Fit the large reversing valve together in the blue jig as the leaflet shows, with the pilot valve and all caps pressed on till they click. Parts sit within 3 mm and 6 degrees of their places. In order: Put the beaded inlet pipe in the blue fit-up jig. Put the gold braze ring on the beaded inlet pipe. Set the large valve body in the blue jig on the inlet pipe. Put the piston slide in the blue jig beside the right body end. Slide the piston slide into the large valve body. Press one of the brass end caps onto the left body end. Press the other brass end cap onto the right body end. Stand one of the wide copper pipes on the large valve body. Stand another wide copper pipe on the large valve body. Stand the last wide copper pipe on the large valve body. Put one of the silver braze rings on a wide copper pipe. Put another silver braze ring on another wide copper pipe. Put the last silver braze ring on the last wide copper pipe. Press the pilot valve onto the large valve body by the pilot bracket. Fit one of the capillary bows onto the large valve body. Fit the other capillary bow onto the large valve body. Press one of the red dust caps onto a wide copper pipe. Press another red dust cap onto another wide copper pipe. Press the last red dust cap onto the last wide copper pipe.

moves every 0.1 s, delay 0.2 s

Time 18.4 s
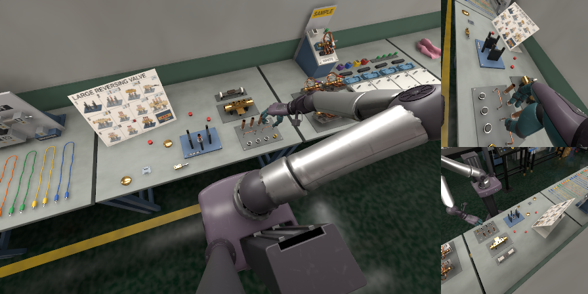C562 R569668372497600502411497546032t515523624i524571625m506570625r490540566l479539559e596557297

R528553502
R512554500
R503545499
R499529499
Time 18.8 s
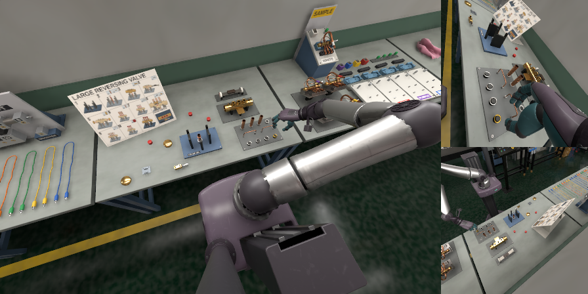C562 R584685373497600501411496546033t515523624i524571625m506570625r490540566l479539559e605573301

R499514499
hold
hold
hold
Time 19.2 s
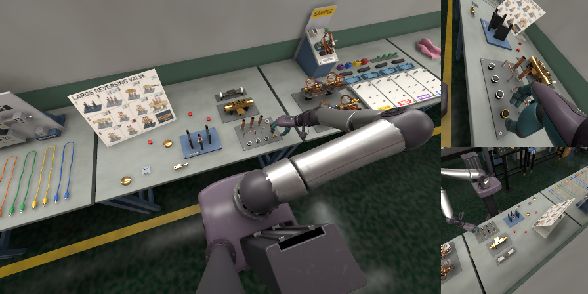C562 R584693373497600501411497546033t515523624i524571625m506570625r490540566l479539559e607578303

hold
hold
R498499499
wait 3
R499507499
R499515499
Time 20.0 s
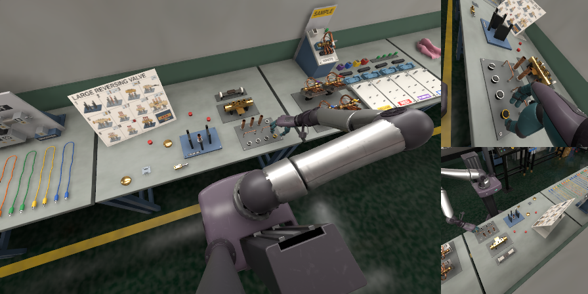C562 R584693373497600501411497546033t515523624i524571625m506570625r490540566l479539559e607578303

R499521499
R499519499
R499513499
hold
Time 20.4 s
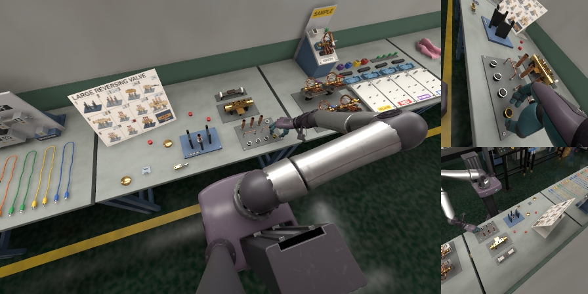C562 R584698373497600501411497546033t515523624i524571625m506570625r490540566l479539559e608582304

hold
hold
Rt500506500i500494500m500494500
Rt500512500i500488500m500488500
Ri500488500m500488500
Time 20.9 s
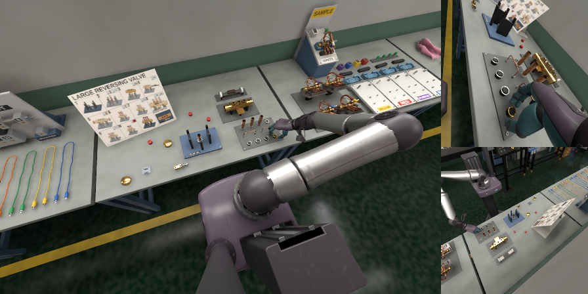C562 R584700373497600501411497546032t515523624i524570625m506570625r490540566l479539559e609584304

Rt500504499i500498499m500498499r500500499
Rt500502499r500500498l500501498
Rr500500497
Rt500504499i499498500m500498500r500500497l500500498
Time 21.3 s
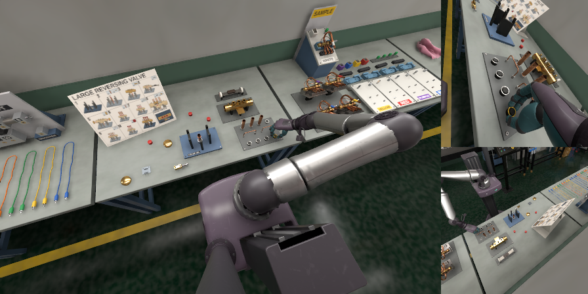C562 R584700373497600501411497546017t515530625i524562625m506562626r490540566l479539559e609584304

Rm500497500l500500498
Rr500501498
hold
hold
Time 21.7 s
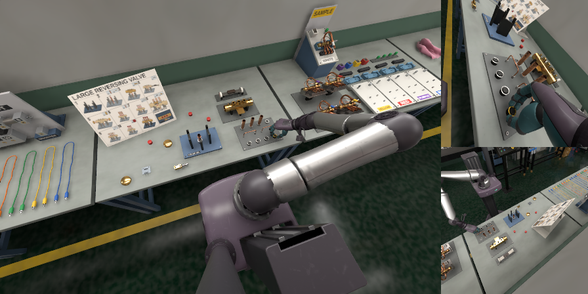C562 R584700373497600501411497546017t515531624i523563625m506563625r490540562l478539556e609584304

R499496499
R499493499
R499488499
R500486500
R500488500
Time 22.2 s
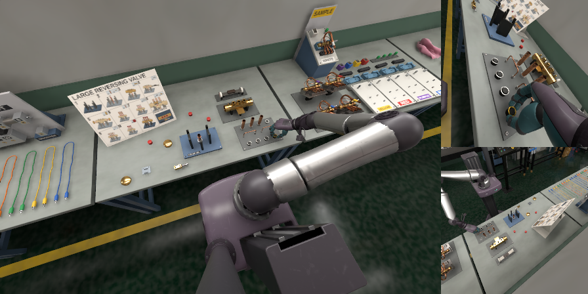C562 R583699373497600501411497546017t515531624i523563625m506563625r490541562l478540556e609583304

hold
hold
R499499499
hold
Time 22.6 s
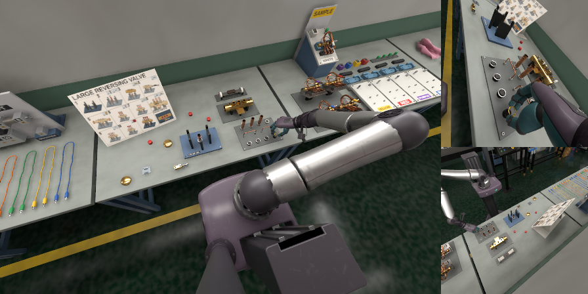C562 R584696373497600501411497546017t515531624i523563625m506563625r490541562l478540556e608581303

R499498499
R499489499
R499477499
R497461499
R492449499
R480444498
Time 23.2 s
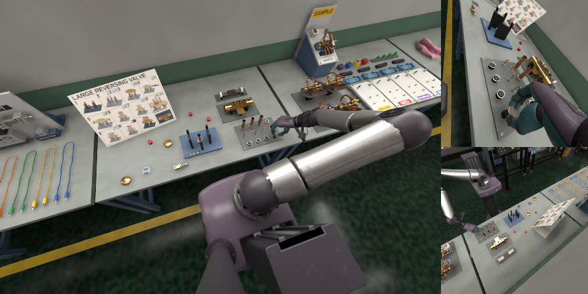C562 R584693373497600501411497546017t515531624i523563625m506563625r490541562l478540556e607578302

R467447496
R451460495
R441474494
R434487494500500501500
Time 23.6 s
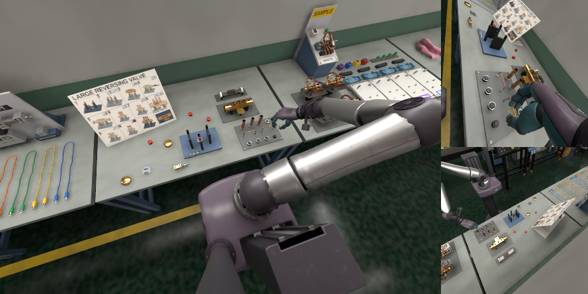C562 R578675373497600502411497546017t515531624i523563625m506563625r490541562l478540556e601565298

R432495493
R431498493
R432500493
R431499493
